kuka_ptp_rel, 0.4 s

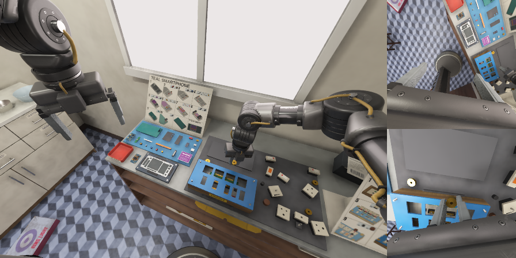R joints 86 19 -112 89 -66 -4 -22, 527 -162 904, 1 0 -100, 3 -100 0, 24. L joints 145 39 -115 131 -71 39 -152, 380 259 1267, 0 0 -100, 48 -88 0, 110. Torso joints 839. Base. Camera 130 5 1535, 69 4 -72, 6 -100 0

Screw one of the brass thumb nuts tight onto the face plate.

R: PTP_REL {A1 4.10, A2 4.97, A3 -7.56, A4 9.10, A5 5.68, A6 -0.55, A7 -42.68}
R: GRIP(15.3)
L: PTP_REL {A1 0.14, A2 0.06, A3 0.02, A4 0.00, A5 -0.06, A6 0.13, A7 -0.06}
